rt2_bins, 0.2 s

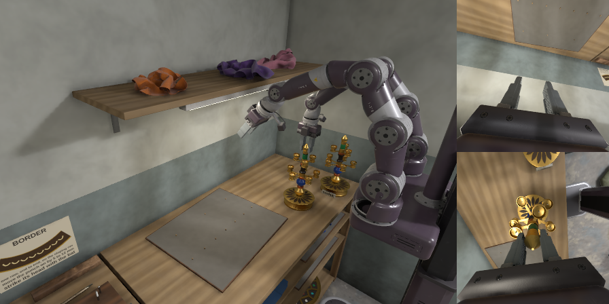R 448 -110 309, 0 0 -100, -100 3 0, 31. L 562 212 451, 60 3 -80, -5 100 1, 45. Base. Camera -61 1011 843, 60 -67 -43, -74 -67 2

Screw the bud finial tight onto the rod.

0 128 128 128 127 128 44 198 128 128 128 128 128 128 134 128 128 128
